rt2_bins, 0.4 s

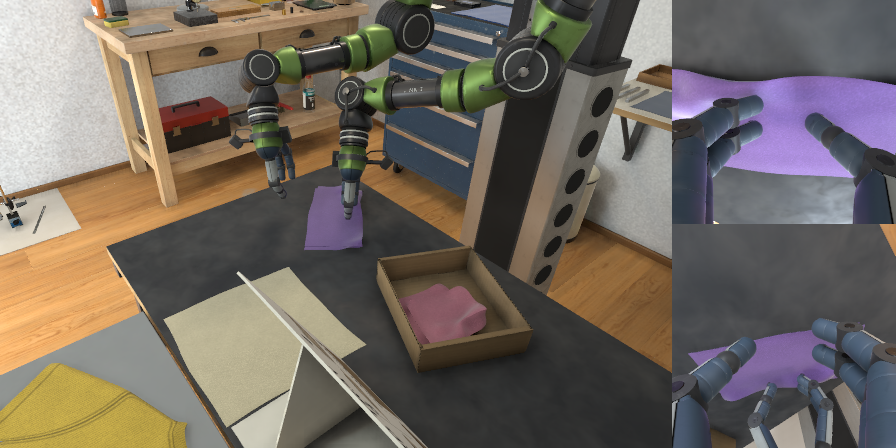R 452 -191 86, -25 1 -97, -57 -81 14, 45, tips 0 -32 146, 12 30 147, -12 30 147. L 333 -110 32, 1 -5 -100, 58 82 -4, 34, tips 0 26 146, 12 -25 147, -12 -25 147. Base. Camera 826 645 617, -43 -70 -58, -86 51 1

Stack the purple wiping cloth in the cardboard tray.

0 128 128 128 128 128 128 163 128 128 128 128 128 128 128 128 128 129 128 121 130 128 128 187 128 128 128 128 128 128 128 128 128 128 128 128
